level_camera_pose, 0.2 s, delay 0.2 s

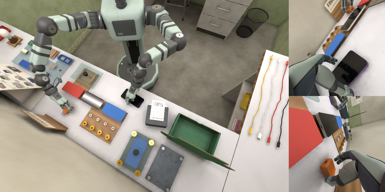R -539 776 214, -15 91 -39, 84 -10 -53, 48, tips 13 10 105, 20 71 106, 5 71 105, -8 34 55. L -125 784 277, 0 100 -1, 57 1 82, 81, tips 13 10 103, 20 -88 104, 5 -89 105, -9 -34 55. Base. Camera 809, -6 94 34, 100 6 0
R365694304485591461584490447048t500500500i500500500m500500500r500500500 L469696319500600499557501582081t500500500i500500500m500500500r500500500 B500500500

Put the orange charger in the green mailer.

R365697304485591460584490447054t500496500i500501500m500502500r500500501 L469700319500600499557501582081t500501500
